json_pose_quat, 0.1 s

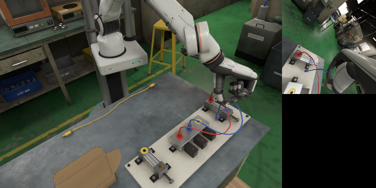R 767 271 978, 34 -1 -94, 5 100 1, 0, tips 25 57 155, 27 75 157, 9 64 89, -14 61 80, -31 59 72. Base. Camera 1126 -182 1476, -72 23 -65, 36 93 -6
{"arm": {"position": [0.767, 0.271, 0.978], "rotation": [0.173, 0.028, 0.984, -0.001], "gripper": 0.000, "thumb": [0.025, 0.057, 0.155], "index": [0.027, 0.075, 0.157], "middle": [0.009, 0.064, 0.089], "ring": [-0.014, 0.061, 0.080], "little": [-0.031, 0.059, 0.072]}, "base": [0.000, 0.000, 0.000]}

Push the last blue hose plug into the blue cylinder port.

{"arm": {"position": [0.746, 0.264, 1.012], "rotation": [0.167, 0.027, 0.986, -0.004], "thumb": [0.026, 0.065, 0.151], "index": [0.028, 0.067, 0.153], "middle": [0.009, 0.064, 0.090], "ring": [-0.014, 0.062, 0.080]}}
